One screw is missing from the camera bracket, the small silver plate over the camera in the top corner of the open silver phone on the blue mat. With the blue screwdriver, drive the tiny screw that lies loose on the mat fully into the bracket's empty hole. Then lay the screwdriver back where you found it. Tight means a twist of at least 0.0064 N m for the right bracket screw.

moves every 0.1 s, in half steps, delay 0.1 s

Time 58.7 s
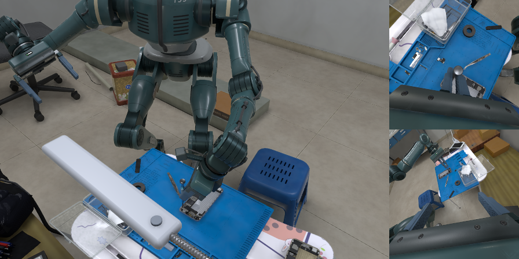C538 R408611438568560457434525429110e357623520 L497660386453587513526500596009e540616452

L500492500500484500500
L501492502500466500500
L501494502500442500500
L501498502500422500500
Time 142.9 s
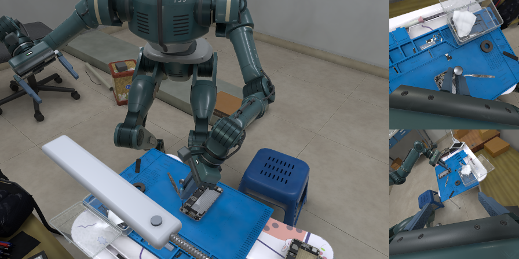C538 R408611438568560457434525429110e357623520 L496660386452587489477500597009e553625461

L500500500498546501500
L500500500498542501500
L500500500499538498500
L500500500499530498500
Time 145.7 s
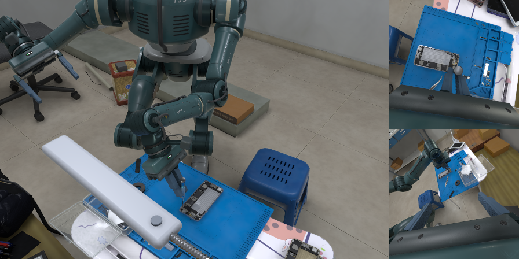C538 R408611438568560457433525430110e357623520 L496658386543587477451502413009e516626460

L499504498500462500500
L501504498500480500500
hold
L500506500
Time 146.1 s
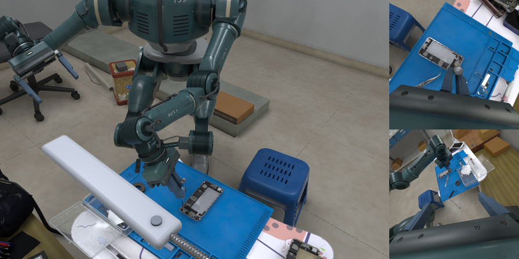C538 R408611438568560457434525429110e357623520 L496659386548587488473501404009e509617457

L500506500
hold
L500502500
hold
hold
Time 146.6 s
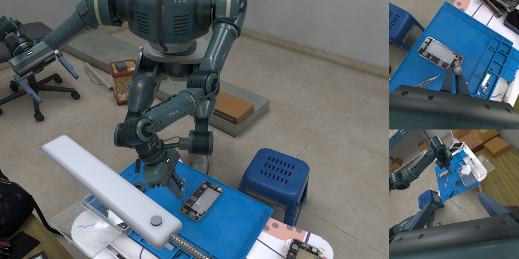C538 R408611438568560457434525429110e357623520 L496660386548587487473501404009e509618457

L500502500500504500500
L500502500500508500500
L500502500500512500500
L500502500500516500500
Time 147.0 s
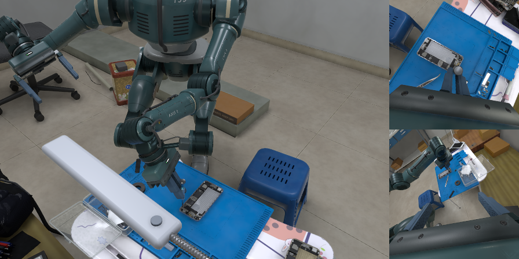C538 R408611438568560457434525429110e357623520 L496660386547587485469501405009e510619457

L500502500500520500500
L502502499500524500500
L502502499500528500500
L502502499500532500500
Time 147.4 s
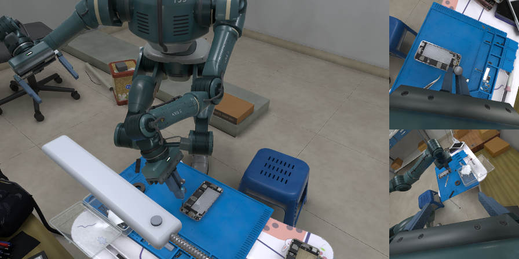C538 R408611438568560457434525429110e357623520 L496660386545587478455501411009e513623459

L500502500502534499500
L500502500502534499500
L500502500500536500500
L502502499500538500500
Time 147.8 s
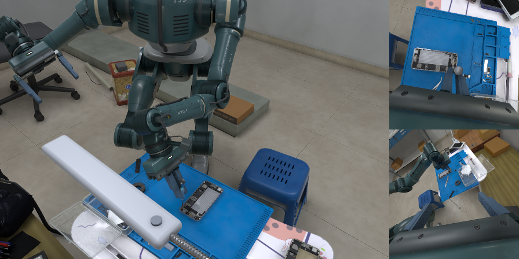C538 R408611438568560457434525429110e357623520 L496660386539587470437501422009e518628462

L502502499500540500500
L502502499500540500500e541516507
L500502500501542502500
L500502500502544499500
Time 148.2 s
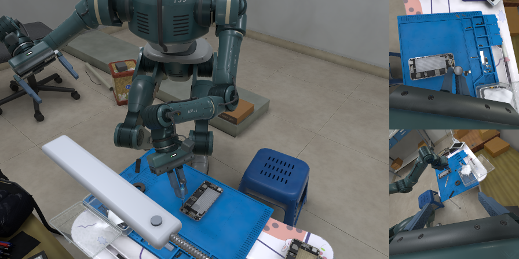C538 R408611438568560457434525429110e357623520 L496660386528587459416501446009e526633464

L500502500502548499500
L502500499500550500500
L502500499501554502500
L500500500500556500500
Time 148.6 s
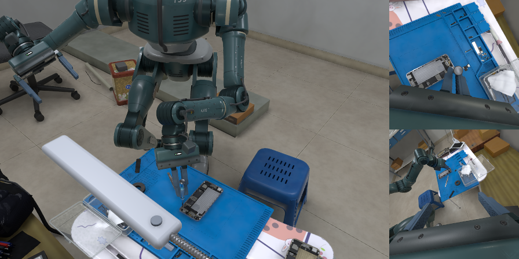C538 R408611438568560457434525429110e357623520 L496660386512587452402501478009e535636466

L500500500500558500500
L500500500500560500500
L501500498500560500500
L501500498500558500500
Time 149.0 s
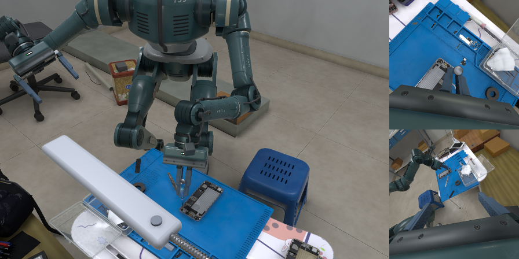C538 R408611438568560457434525429110e357623520 L496660386491587452402501520009e545636468

L502500499500556500500
L500500500500554500500
L500500500500550500500
L499500498500548500500
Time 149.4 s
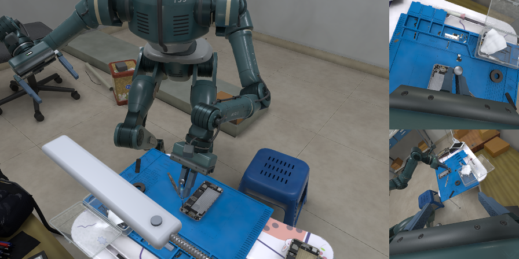C538 R408611438568560457434525429110e357623520 L496660386473587459418501557009e552634467

L502500499500548500500
L500500500500548500500
L500500500500548500500
L500500500500548500500
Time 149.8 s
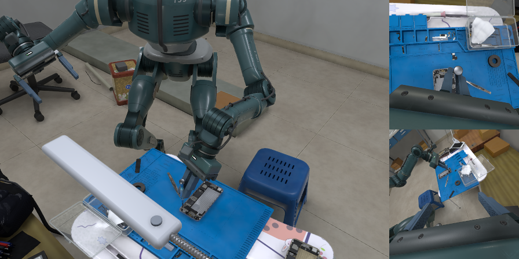C538 R408611438568560457434525429110e357623520 L496660386461587471442501581009e555630465

L500500500500546500500
L500500500500546500500
L500500500500546500500
L500500500500546500500
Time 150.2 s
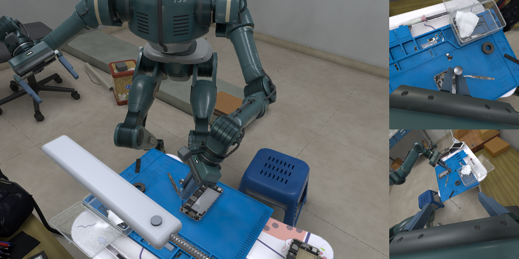C538 R408611438568560457434525429110e357623520 L496660386454587484468500595009e554626461

L500500500500544500500
L500500500498542501500
L500500500498538501500
L500500500500534500500
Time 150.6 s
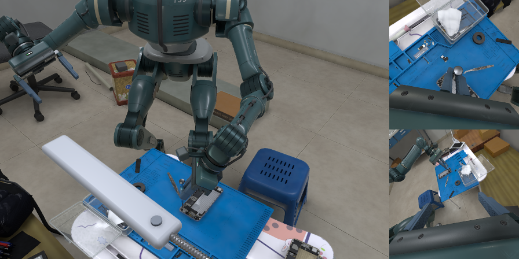C538 R408611438568560457434525429110e357623520 L496660386451587501503501600009e550620456

L500500500499530498500
L501500498499524498500
L500500500500518500500
L500500500500512500500
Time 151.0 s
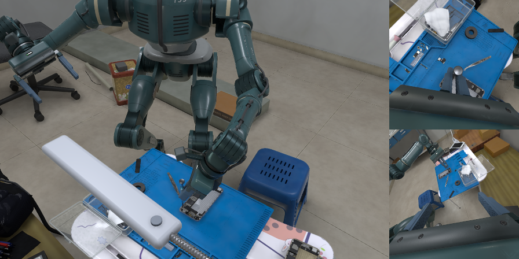C538 R408611438568560457434525429110e357623520 L496660386452587511522500597009e545615452

L500498500500506500500
L500492500500500500500
L500490500500484500500
L500492500500466500500
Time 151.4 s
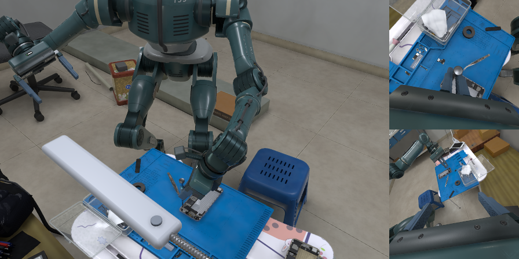C538 R408611438568560457434525429110e357623520 L496659386452587512525500597009e544613451

L498496501500442500500
L500498500500424500500
L500500500500408500500
L500500500500396500500
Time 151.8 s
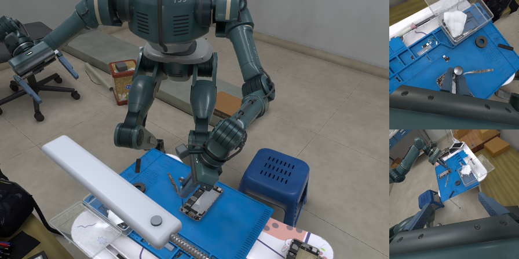C538 R408611438568560457434525429110e357623520 L496658386453588490481501598009e552622457

L498498501501392502500
L498500501501390502500
L498500501501390502500
L500500500500390500500
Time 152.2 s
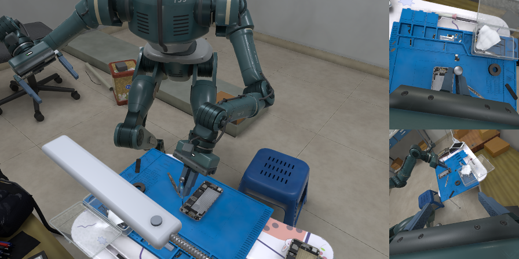C538 R408611438568560457434525429110e357623520 L496658386473587459418501557009e555631466

L500500500500390500500
L501500502502390499500
L501500502502390499500
L500500500499390498500e404478476
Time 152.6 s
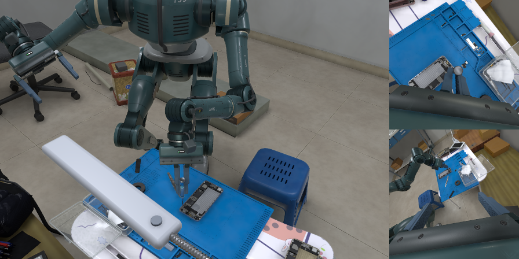C538 R408611438568560457434525429110e357623520 L496658386509587452402501482009e541635466

L500500500499392498500
L500500500499398498500
L498502501500412500500
L500502500498428501500
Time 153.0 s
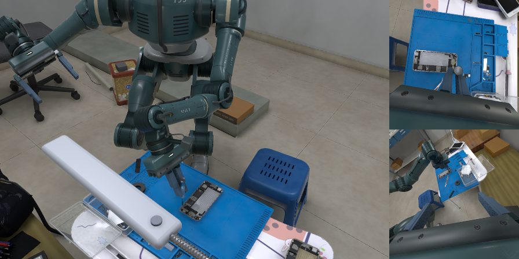C538 R408611438568560457433525429110e357623520 L496658386540587472440502420009e521628461

L502502499498446501500
L501502498500462500500
L499504498500480500500
L499504498
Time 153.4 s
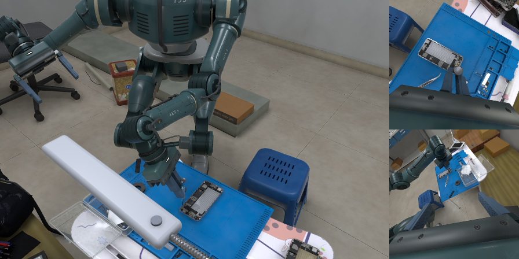C538 R408611438568560457433525429110e357623520 L496659386548587487472501404009e510618457

L500506500
L500506500500500500500
hold
hold
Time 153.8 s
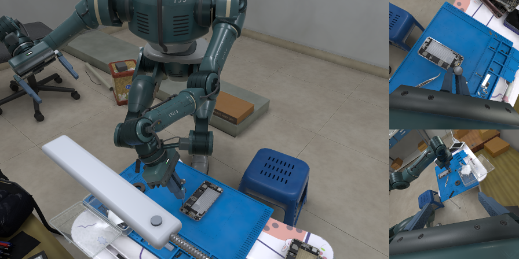C538 R408611438568560457434525429110e357623520 L496660386548587488473501404009e509617457

L500502500500504500500
L500502500500508500500
L500502500500512500500
L502502499500516500500
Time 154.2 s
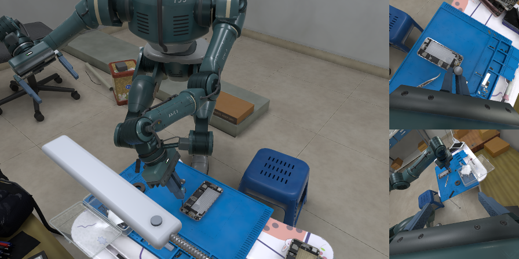C538 R408611438568560457434525429110e357623520 L496660386548587486470501405009e510618457

L502502499500520500500
L500502500500526500500
L501502502500530500500
L501502502501532502500
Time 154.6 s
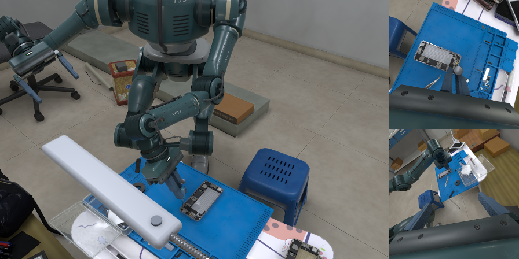C538 R408611438568560457434525429110e357623520 L496660386545587478455501411009e513623459

L500502500502532501500
L500502500502534499500e533518508
L500502500500536500500
L502502499500538500500
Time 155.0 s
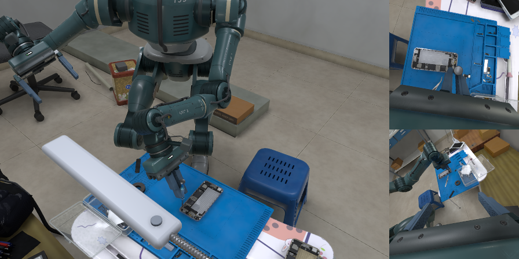C538 R408611438568560457434525429110e357623520 L496660386538587468435501424009e519628461

L502502499500540500500
L502502499500540500500
L500502500500542500500
L500502500502546499500
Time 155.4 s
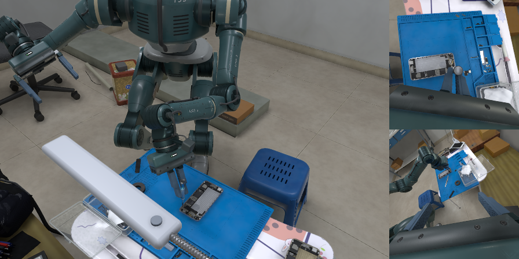C538 R408611438568560457434525429110e357623520 L496660386527587459416501446009e527632464

L500502500500548500500
L502500499500550500500
L502500499500552500500
L501500498500556500500
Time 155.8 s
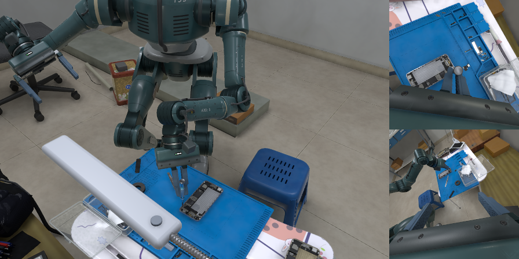C538 R408611438568560457434525429110e357623520 L496660386514587452403501474009e536635466

L499500498500560500500
L500500500500562500500
L500500500500560500500e549488499
L501500498500558500500
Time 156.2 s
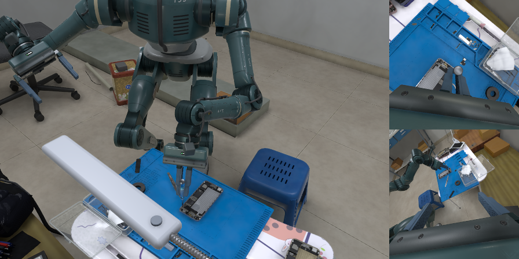C538 R408611438568560457434525429110e357623520 L496660386491587451402501521009e546635468

L501500498500554500500
L500500500501552502500
L500500500500550500500
L500500500500550500500
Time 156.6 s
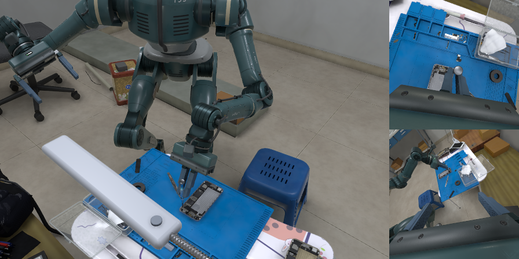C538 R408611438568560457434525429110e357623520 L496660386472587459418501557009e554632467

L502500499500548500500
L500500500500548500500
L499500498500546500500
L500500500500546500500
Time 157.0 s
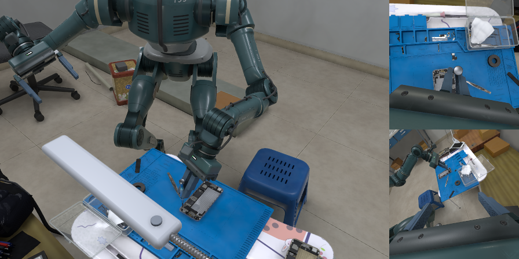C538 R408611438568560457434525429110e357623520 L496660386460587471442501582009e556629465

L502500499500546500500
L500500500500548500500
L500500500500546500500
L500500500499544498500
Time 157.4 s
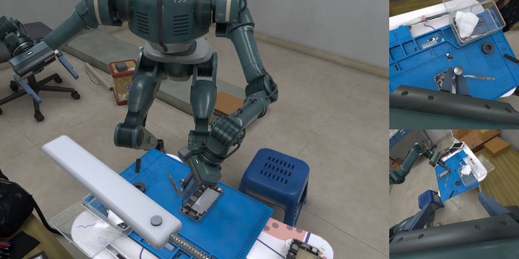C538 R408611438568560457434525429110e357623520 L496660386453587484468500595009e555625461

L500500500498544499500
L500500500498542501500
L500500500500538500500
L500500500500534500500
